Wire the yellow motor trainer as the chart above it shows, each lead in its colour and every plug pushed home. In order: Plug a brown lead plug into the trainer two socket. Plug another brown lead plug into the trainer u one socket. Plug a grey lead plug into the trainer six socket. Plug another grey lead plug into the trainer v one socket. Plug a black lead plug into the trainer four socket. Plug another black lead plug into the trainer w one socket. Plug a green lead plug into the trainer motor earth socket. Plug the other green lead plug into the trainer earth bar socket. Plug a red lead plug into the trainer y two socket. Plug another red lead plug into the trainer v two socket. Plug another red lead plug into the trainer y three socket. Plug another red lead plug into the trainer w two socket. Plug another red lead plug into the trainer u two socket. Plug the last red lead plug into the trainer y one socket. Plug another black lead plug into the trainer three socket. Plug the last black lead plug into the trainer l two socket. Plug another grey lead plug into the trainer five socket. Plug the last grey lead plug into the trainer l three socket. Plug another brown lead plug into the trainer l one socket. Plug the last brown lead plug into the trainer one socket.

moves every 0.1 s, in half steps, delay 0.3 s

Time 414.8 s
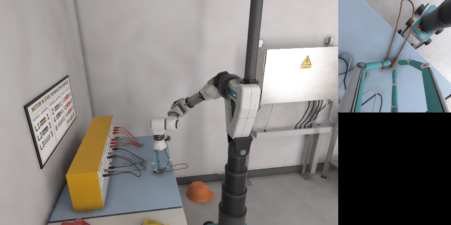C521 R481696533500600500532500405026t500481699i516509699m483510699e514633618

hold
hold
Rt500502500i498499500m502499500
Rt500504500i496498500m503498500
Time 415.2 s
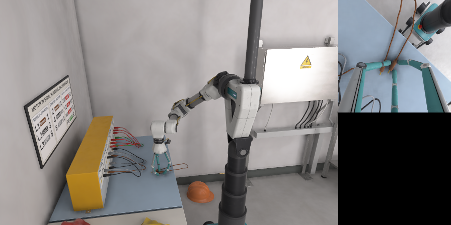C521 R481701533500600500532500405026t500481699i516509699m483510699e515634617

Rt500504500m503498500
Rt500504500i496498500m503498500
Rt500499500i496498500m503498500
Rt500499500i501500500m504498500
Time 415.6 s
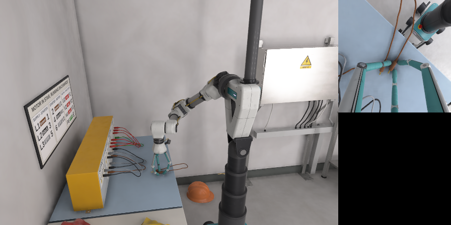C521 R481701533500600500532500405022t500483699i515508699m485509699e515634617

Rt500503499i497498499m502498499
Rt500508498i492495497m507496497
Rt500510497i490494496m508495496
Ri493495497
R502500498500500502500i496494498m505494498
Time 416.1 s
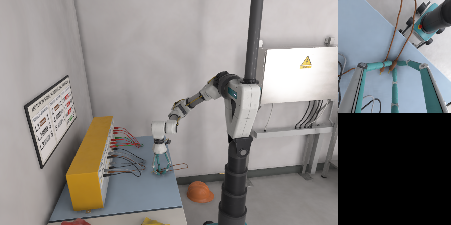C521 R481701533500600500532500405017t500483699i513507699m488507699e515634617

R506502500496500516500m504494499
R510502500489500530500m503494499
R514502502485500542500
R516504502483500546500
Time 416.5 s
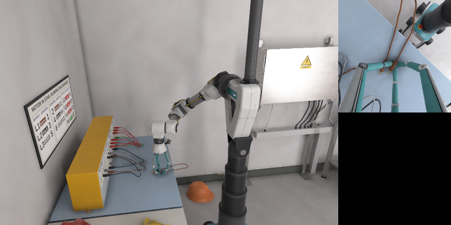C521 R481701533500600500532500405011t500485699i508507698m492507697e515634617

R516504502483500548500
R514506502483500550500i498493499m503493498
R514506502483500550500
R514506500483500548500
